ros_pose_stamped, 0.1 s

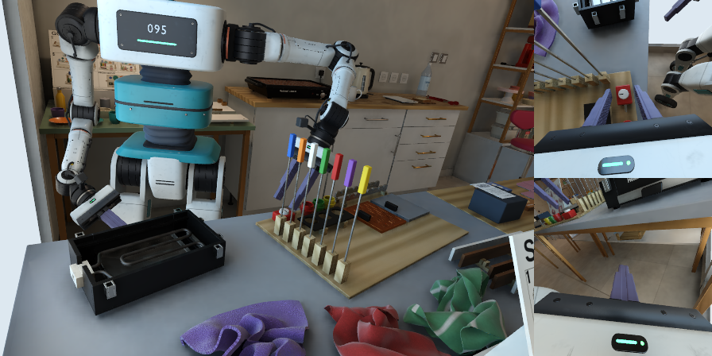R 298 -34 676, 42 82 -39, 71 -56 -43, 0. L 297 376 831, 29 -41 -87, -82 -57 0, 53. Base. Camera 1137 244 1241, -92 8 -38, 4 99 11
right_pose: {position: {x: 0.2975, y: -0.0338, z: 0.6758}, orientation: {x: -0.794, y: -0.255, z: -0.388, w: 0.393}}
right_gripper: {position: 0.0000}
left_pose: {position: {x: 0.2969, y: 0.3756, z: 0.8311}, orientation: {x: 0.857, y: -0.445, z: 0.229, w: 0.119}}
left_gripper: {position: 0.0533}
base: {forward: 0.0000, left: 0.0000, turn_left: 0.000}

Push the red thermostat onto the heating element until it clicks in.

right_pose: {position: {x: 0.2976, y: -0.0335, z: 0.6757}, orientation: {x: -0.794, y: -0.255, z: -0.388, w: 0.393}}
right_gripper: {position: 0.0003}
left_pose: {position: {x: 0.2983, y: 0.3752, z: 0.8100}, orientation: {x: 0.857, y: -0.444, z: 0.231, w: 0.120}}
